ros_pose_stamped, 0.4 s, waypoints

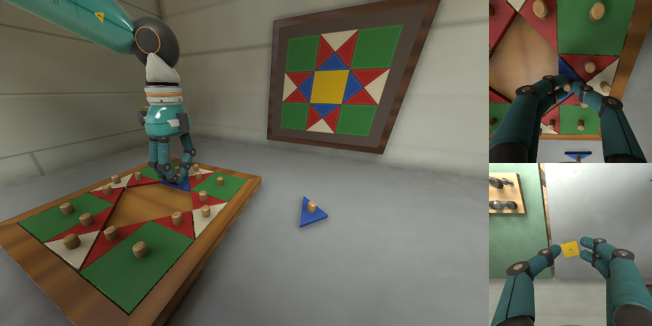R 375 -478 303, -1 -1 -100, -5 100 -1, 29, tips 0 -23 146, 12 23 147, -12 22 147. L 407 311 40, 0 1 -100, 100 1 0, 4, tips 0 10 146, 12 -12 147, -12 -11 147. Base. Camera 185 41 210, 82 40 -41, 44 -90 0
right_pose: {position: {x: 0.3747, y: -0.4781, z: 0.3034}, orientation: {x: 0.025, y: -1.000, z: 0.004, w: 0.006}}
right_gripper: {position: 0.0287}
right_thumb: {thumb_x: 0.0000, thumb_y: -0.0234, thumb_z: 0.1456}
right_index: {index_x: 0.0115, index_y: 0.0226, index_z: 0.1467}
right_middle: {middle_x: -0.0115, middle_y: 0.0224, middle_z: 0.1467}
left_pose: {position: {x: 0.4067, y: 0.3112, z: 0.0396}, orientation: {x: -0.703, y: -0.711, z: -0.002, w: 0.001}}
left_gripper: {position: 0.0042}
left_thumb: {thumb_x: 0.0000, thumb_y: 0.0096, thumb_z: 0.1456}
left_index: {index_x: 0.0115, index_y: -0.0122, index_z: 0.1466}
left_middle: {middle_x: -0.0115, middle_y: -0.0112, middle_z: 0.1466}
base: {forward: 0.0000, left: 0.0000, turn_left: 0.000}

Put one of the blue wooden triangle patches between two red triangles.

right_pose: {position: {x: 0.3746, y: -0.4781, z: 0.3034}, orientation: {x: 0.025, y: -1.000, z: 0.004, w: 0.006}}
right_gripper: {position: 0.0291}
right_thumb: {thumb_x: 0.0000, thumb_y: -0.0235, thumb_z: 0.1456}
right_middle: {middle_x: -0.0115, middle_y: 0.0225, middle_z: 0.1467}
left_pose: {position: {x: 0.4067, y: 0.3111, z: 0.0406}, orientation: {x: -0.703, y: -0.711, z: -0.003, w: 0.001}}
left_gripper: {position: 0.0064}
left_thumb: {thumb_x: 0.0000, thumb_y: 0.0111, thumb_z: 0.1456}
left_index: {index_x: 0.0115, index_y: -0.0137, index_z: 0.1466}
left_middle: {middle_x: -0.0115, middle_y: -0.0129, middle_z: 0.1466}
base: {forward: -0.0001, left: -0.0002, turn_left: 0.000}
